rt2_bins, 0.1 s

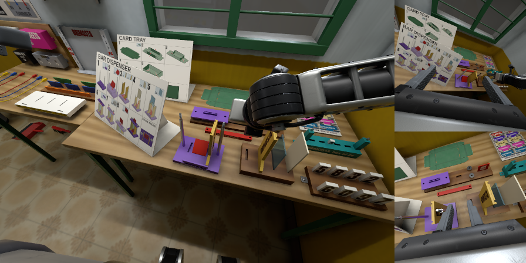R 429 -96 227, 60 -9 -80, -15 -99 0, 32. L 319 315 446, 77 -41 -50, -33 -91 24, 110. Base. Camera 118 10 526, 65 8 -75, 12 -99 0

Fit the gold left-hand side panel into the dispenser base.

0 128 111 125 129 128 129 181 128 128 128 128 128 128 0 128 128 128
